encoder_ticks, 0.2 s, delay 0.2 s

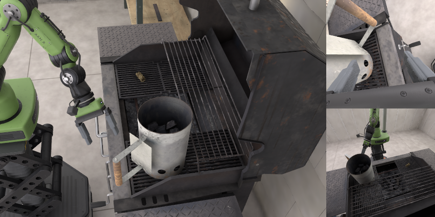R joints 4 27 -14 127 19 -2 -99, 390 -225 981, 31 -53 -79, -91 6 -40, 93. Torso joints 219. Camera 429 -984 1888, 15 68 -72, 98 -18 3
2092,2359,1885,3496,2267,2022,926,93,219

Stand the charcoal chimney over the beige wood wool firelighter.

2205,2423,1842,3516,2211,1765,799,93,219
